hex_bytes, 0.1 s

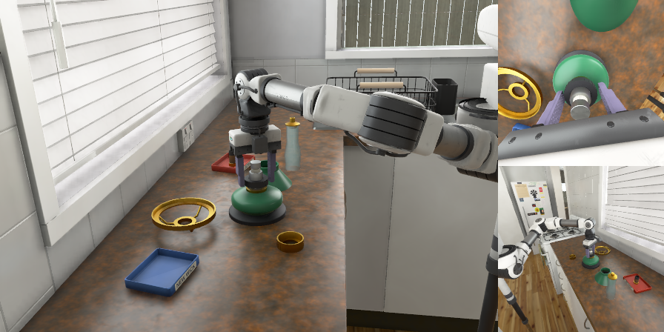R 0 425 1023, 0 100 0, 95 0 30, 63. Base. Camera 513, -1 36 93, 100 4 0

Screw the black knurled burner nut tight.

8008008008008008006D6800800800
